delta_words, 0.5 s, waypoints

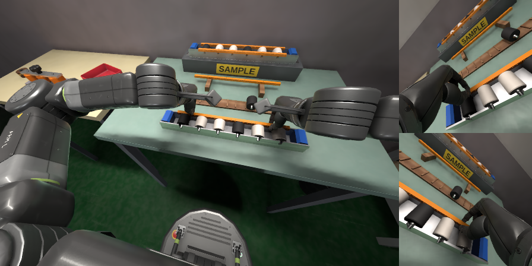R 217 341 266, 2 99 11, 23 -11 97, 0, tips 16 35 124, 16 55 126, 7 45 62, -10 43 56, -22 42 51. L -42 333 326, 2 99 11, -23 11 -97, 0, tips 15 -42 123, 18 -52 124, 7 -45 63, -10 -43 56, -22 -41 51. Base. Camera 386, -4 82 57, 100 4 0

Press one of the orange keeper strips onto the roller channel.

R up 3 tipaway 0 open 6t500496500i500504500m500500500r500500500l500500500 L up 5 away 1 tipaway 0 open 17t500518502i497482502m500503508r500502509l500502507 B500500500
